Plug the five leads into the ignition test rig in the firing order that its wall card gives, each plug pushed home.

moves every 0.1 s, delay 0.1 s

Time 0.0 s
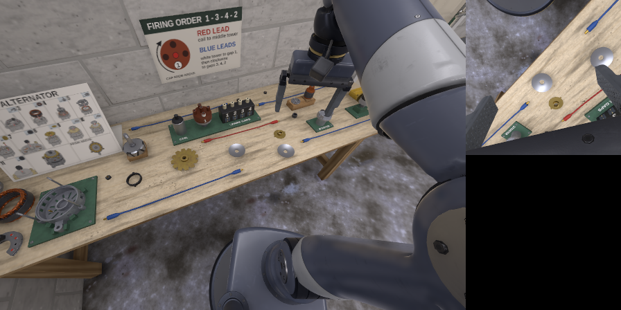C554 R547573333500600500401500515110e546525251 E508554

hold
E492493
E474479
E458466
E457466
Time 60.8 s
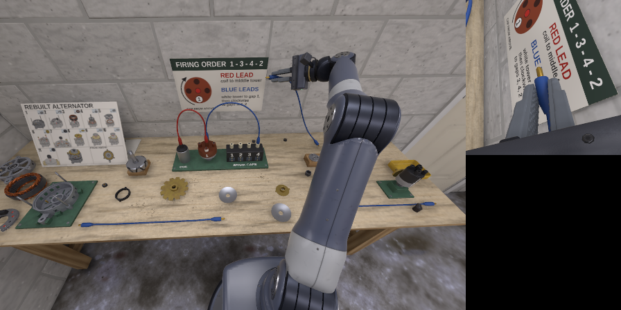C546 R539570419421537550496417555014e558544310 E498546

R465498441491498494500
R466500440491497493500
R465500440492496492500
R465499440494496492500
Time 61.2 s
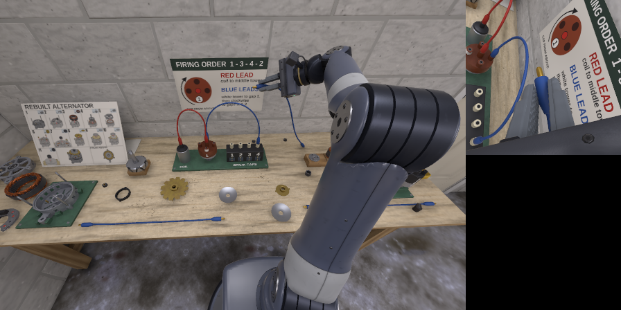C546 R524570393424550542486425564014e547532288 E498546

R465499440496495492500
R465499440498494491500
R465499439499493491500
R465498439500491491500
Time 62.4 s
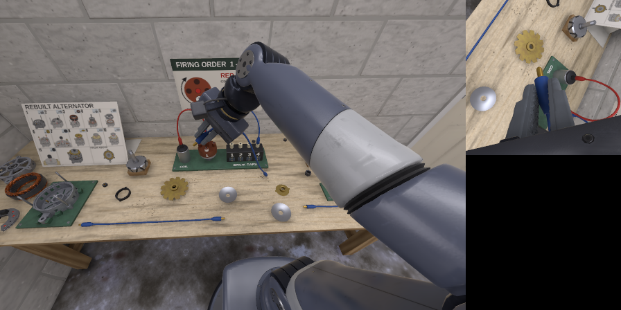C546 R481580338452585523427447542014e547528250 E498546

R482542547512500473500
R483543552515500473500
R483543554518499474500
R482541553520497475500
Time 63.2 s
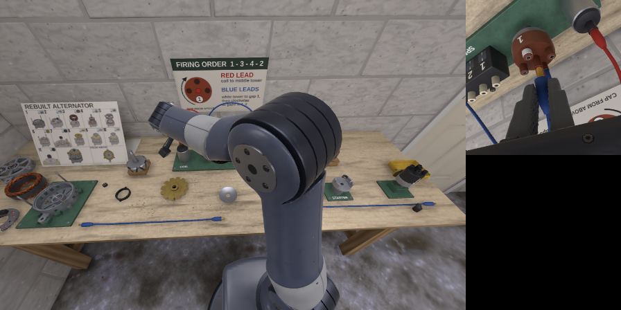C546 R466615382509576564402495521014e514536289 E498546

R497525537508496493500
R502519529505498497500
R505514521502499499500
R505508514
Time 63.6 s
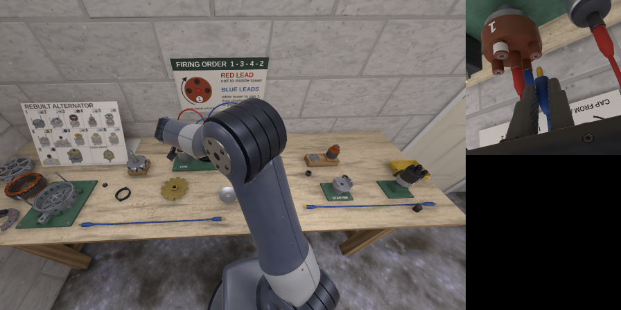C546 R464624395512570570401500516014e507543299 E498546

R504504509
R503502504
hold
R501499499
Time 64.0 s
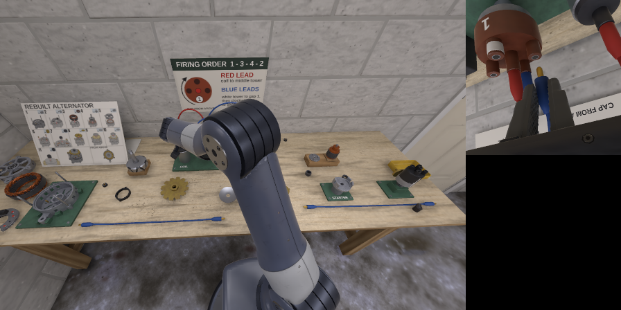C546 R465625397512570570401500516014e507544300 E498546

hold
hold
hold
R502499500
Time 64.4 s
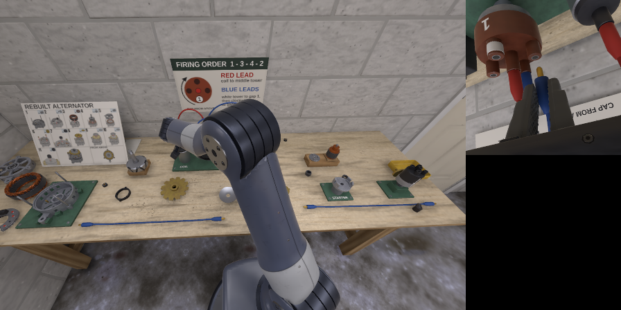C546 R465625397512570570401500516014e507544300 E498546

hold
R502499499
hold
hold
hold
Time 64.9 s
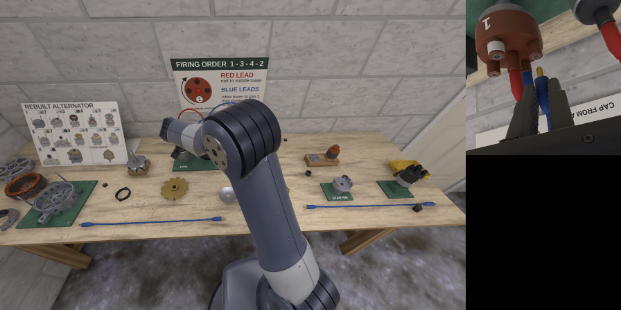C546 R465625397512570570401500516014e507544300 E498546

R502501502
R503504504
R503508505
R503510505
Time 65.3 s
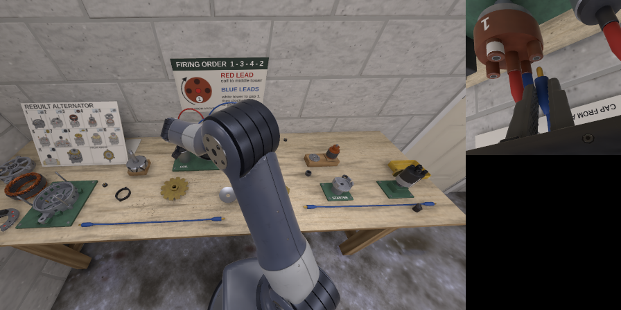C546 R466627399512570570401500516014e506545302 E498546

R503511503
R502510501
R502510500
R502511499
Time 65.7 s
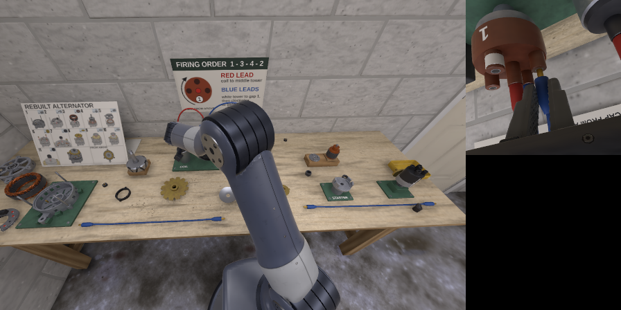C546 R466632400511570570401500516014e505546304 E498546

R502513499
R501513500
R501515500
R502512500
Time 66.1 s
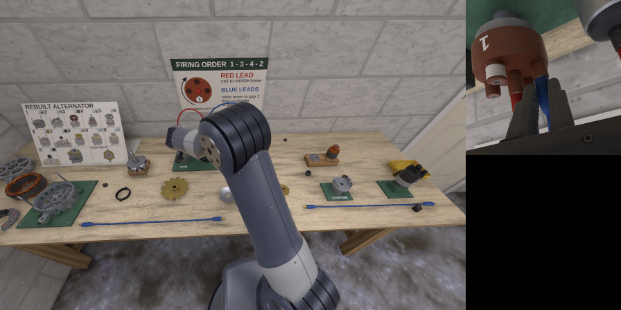C546 R466634400512569571401500516014e504547305 E498546

R502513500
R502512500
R502508500
R502503500
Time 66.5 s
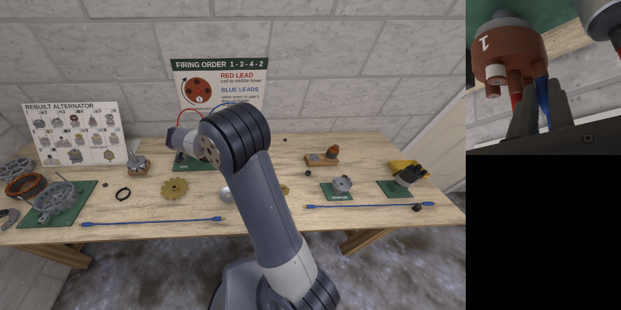C546 R466634400511569572401500516014e504547305 E498546

R502500500
R502498500
R502497499
hold
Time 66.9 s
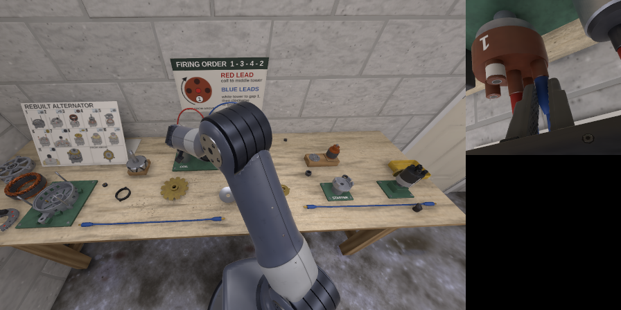C546 R466634400511570570401500516014e505547304 E498546

hold
R501499499
hold
hold
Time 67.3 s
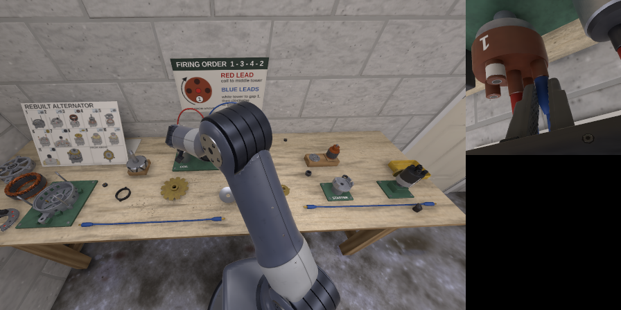C546 R466634400511570570401500516014e505547304 E498546

hold
R501499499500500500510
hold
hold
hold
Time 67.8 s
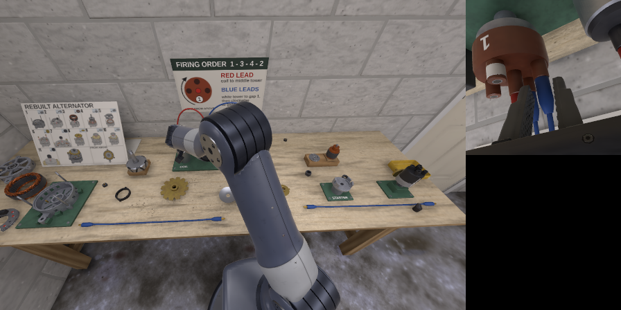C546 R466634400511570570401500516024e505547304 E498546

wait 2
R501495496
R501490492
R501486488500500499500
R504484485499499498508
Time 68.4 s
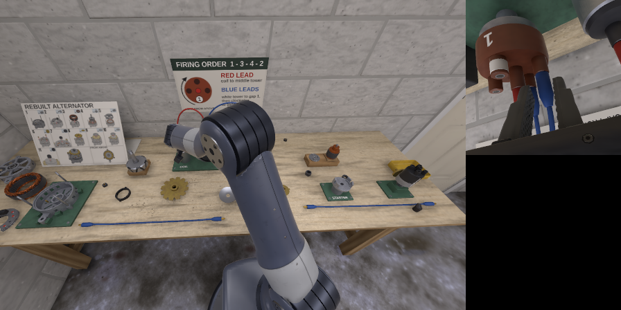C546 R466630397512570570401501516024e506545302 E498546

R511482483497497496500
R519480483496495494516
R528481485494492492500
R536485489492489490517
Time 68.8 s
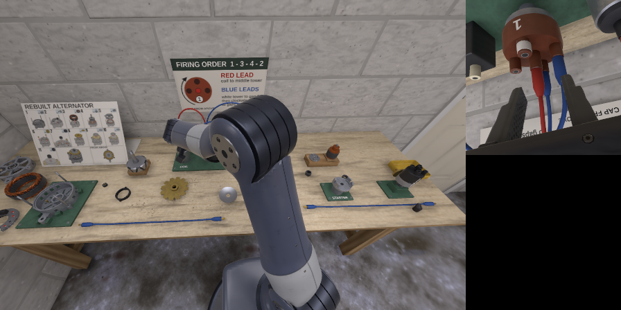C546 R474622390513573567401510508045e513538295 E498546

R544492492490487488500
R550498493489486487515
R553505494488485487500
R555512493486483486511
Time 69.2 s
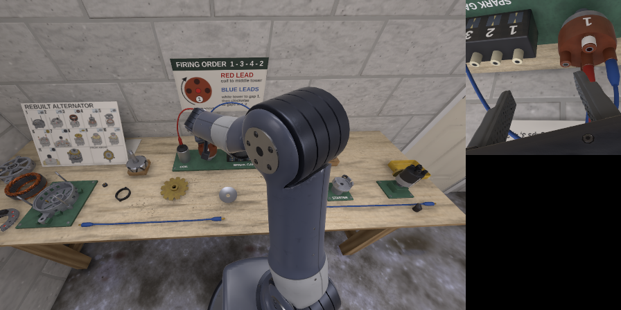C546 R494622387514581557405527484069e524534290 E498546

R557519493485482487500
R559523492484481489508
R560526492484480491500
R558527492485481493508
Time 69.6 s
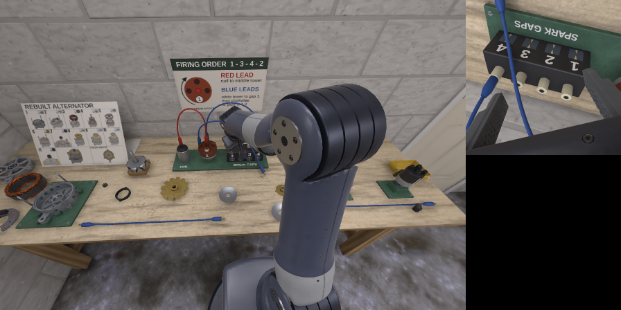C546 R520632383514591540420534451085e532533292 E498546

R556526493487481495500
R553524493489482497505
R546520494491485499500
R537516495494488499500
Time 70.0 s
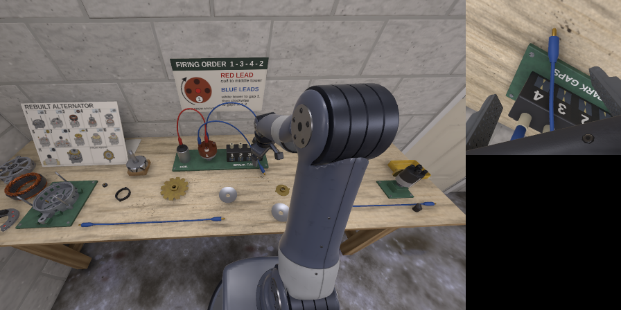C546 R542642380508596527437526427098e539535298 E498546

R526511497496491499500
R517507498498494500500
R508503498
R503501499500500500503
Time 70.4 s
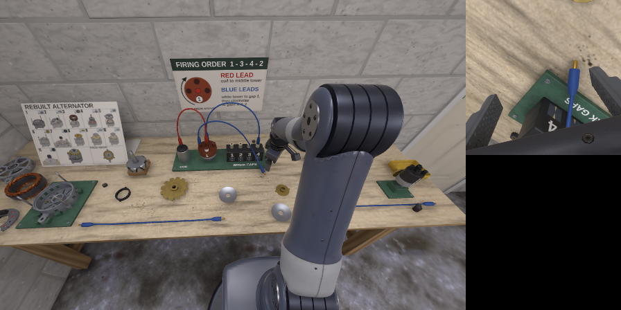C546 R550646379506597524444523420098e543536300 E498546

hold
hold
R500499499
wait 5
R500500500
hold
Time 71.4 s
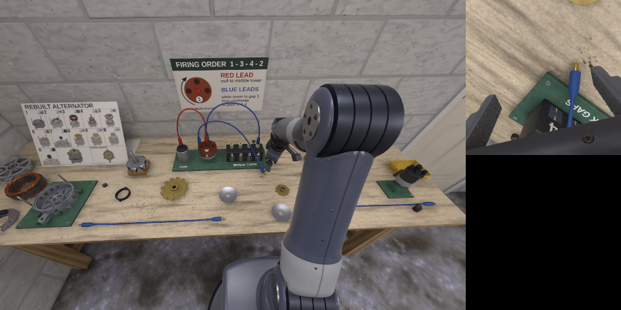C546 R550646380506597524444523420101e543536301 E498546

hold
R500499499
hold
R499500499500501500494
R498502499499503500500
R496504498498507500486
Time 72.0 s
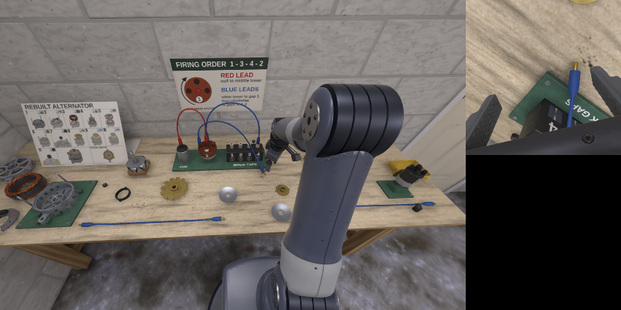C546 R549646379507597524443523421095e542537301 E498546

R494506497497511499500
R492508496497514499481
R491509495497515498500
R490510495497516498480
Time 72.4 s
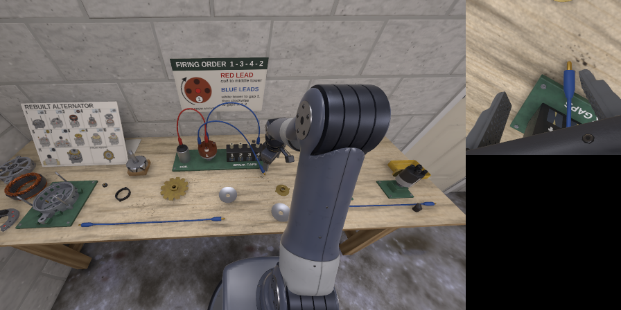C546 R547649378512598518430521431068e540538304 E498546

R490509496497516497500
R491509496498515497481
R492509496499515496500
R493510497499513496488
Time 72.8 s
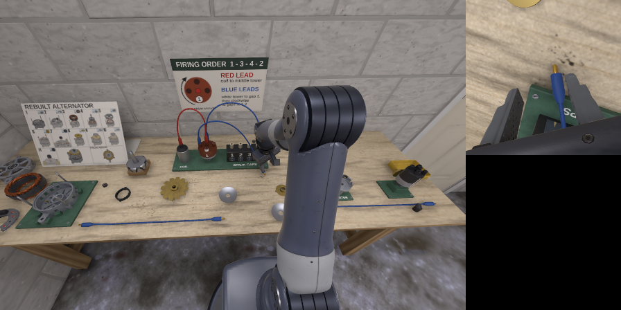C546 R542653377520597511417522449040e536541309 E498546

R494511500500510497500
R496512503500506499500
R497513506
R499511506
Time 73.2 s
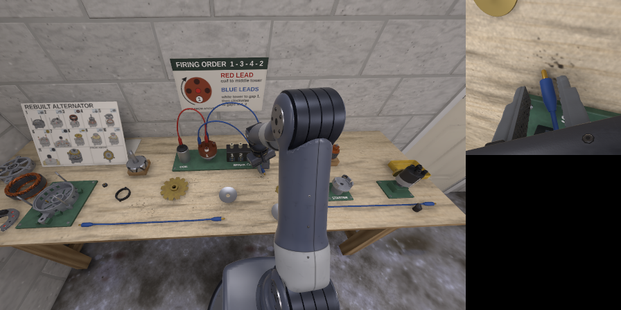C546 R540659377525597507412525460032e533545314 E498546

R500507504
R501504502
hold
hold
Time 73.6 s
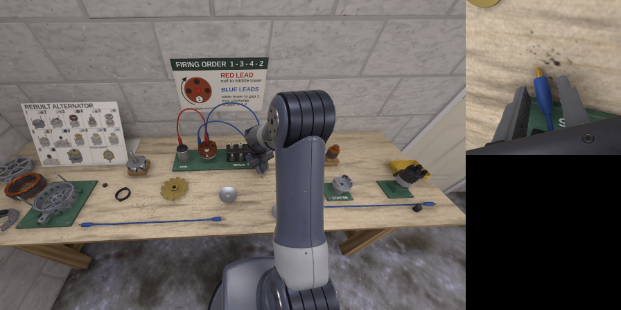C546 R540662379524597507412525460032e533546316 E498546

R500499499501500500468
hold
R500499499500500500500
hold
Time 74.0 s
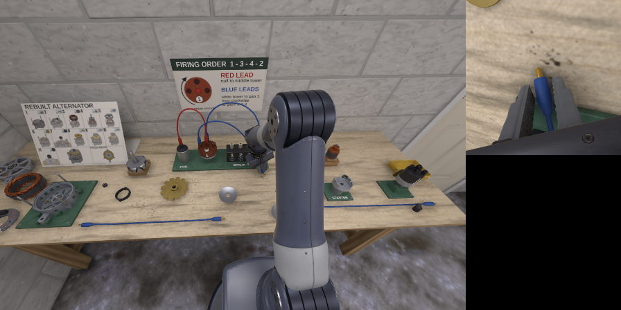C546 R540662379525597508412526460016e533546316 E498546

hold
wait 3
R501496498
R501491495
R501483494501500503500
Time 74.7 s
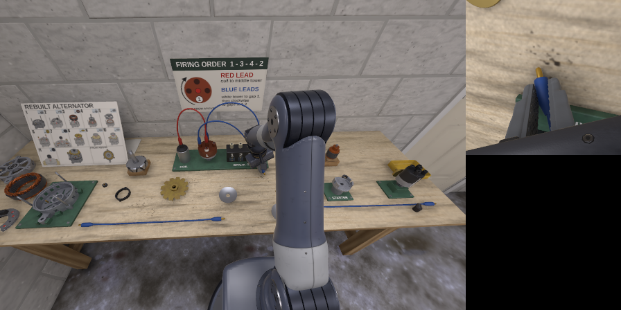C546 R540661379525597508412525460014e533545314 E498546

R500475494503500507500
R498466495506499512500
R496457497510498516500
R495450502515498520500
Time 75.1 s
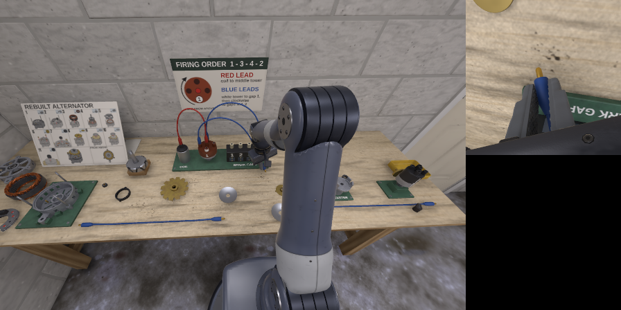C546 R539649377511598515410516460014e538537301 E498546

R494447507519497522500
R493448512523496520500
R492452517524496516500
R491465520521497513500
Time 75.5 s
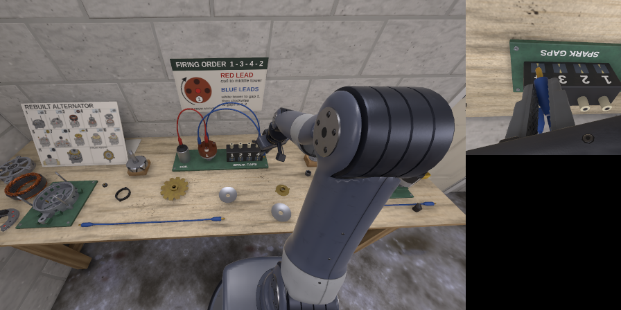C546 R536626381481588543409501458014e542530283 E498546

R490480522518498510500
R489496524513499507500
R488508525508499505500
R488517525504500503500
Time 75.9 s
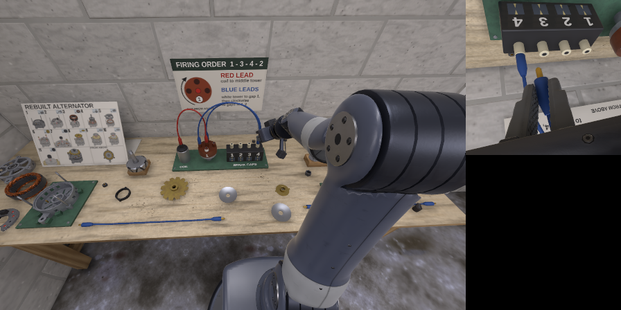C546 R531620391469572562410499456014e543531287 E498546

R489520522
R491517517500500501500
R493512513
R495507509
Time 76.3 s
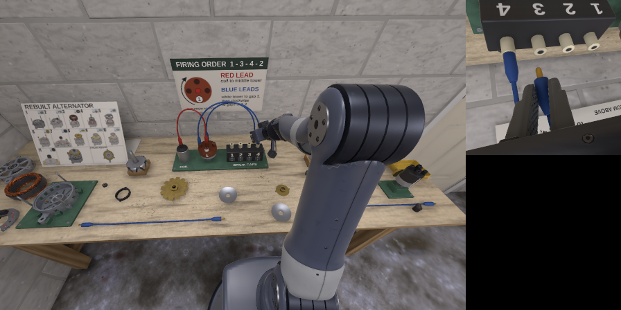C546 R527628400467570563410498456014e542535298 E498546

R497504506501500500500
hold
hold
hold
